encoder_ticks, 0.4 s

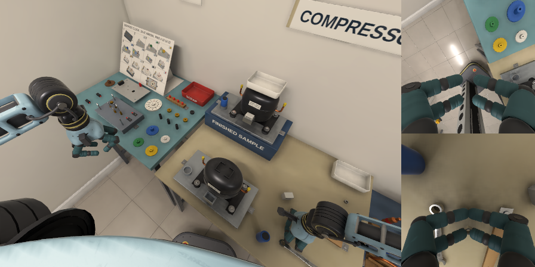R joints 53 74 -108 123 -134 55 -98, 263 -287 810, 0 0 -100, 96 -30 0, 0, tips 19 -6 108, 19 7 108, -19 10 109, -19 -10 108. L joints 115 104 -119 132 -97 91 -22, 317 387 1037, 0 0 -100, 63 -77 0, 14, tips 19 15 109, 19 -15 109, -19 -15 109, -19 15 109. Torso joints 801. Base. Camera 124 17 1492, 58 13 -80, 22 -97 0
2651,2895,822,3448,521,2670,936,0,19,-6,108,19,7,108,-19,10,109,-19,-10,108,3354,3235,698,3544,939,3080,1798,14,19,15,109,19,-15,109,-19,-15,109,-19,15,109,801,0,0,2048

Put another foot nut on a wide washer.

2661,2888,833,3510,513,2728,973,0,19,-5,108,19,5,107,-19,8,107,-19,-8,107,3354,3236,699,3545,939,3081,1798,14,19,15,109,19,-15,109,-19,-15,109,-19,15,110,801,0,0,2048
